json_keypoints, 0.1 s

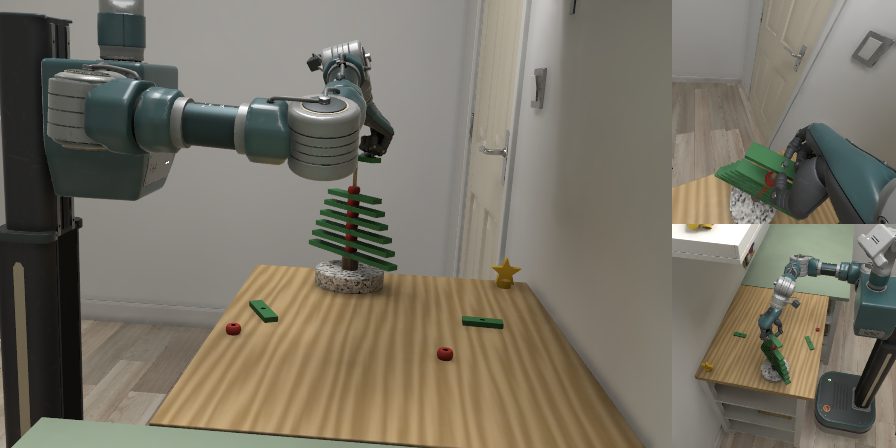R 438 224 253, -19 19 -96, 71 70 0, 10, tips 17 29 107, 18 63 108, 7 44 68, -10 42 60, -22 41 55. Base. Camera 470 -1115 409, -5 98 -21, 100 6 5
{"arm": {"points": [461.0, 201.0, 368.2, 427.7, 213.1, 252.5, 449.2, 234.3, 252.5], "thumb": [17.4, 28.5, 106.7], "index": [17.6, 63.4, 108.4], "middle": [6.5, 43.9, 67.7], "ring": [-10.2, 41.8, 60.2], "little": [-21.6, 40.7, 54.5]}, "base": [0.0, 0.0, 0.000]}

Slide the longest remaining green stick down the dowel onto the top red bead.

{"arm": {"points": [460.0, 200.9, 360.0, 427.7, 214.1, 244.4, 447.0, 233.1, 244.4], "thumb": [16.9, 29.7, 105.8], "index": [18.0, 59.3, 106.4], "middle": [6.5, 43.9, 67.8], "ring": [-10.4, 41.8, 59.8], "little": [-21.2, 40.7, 54.6]}, "base": [0.2, 0.1, 0.000]}
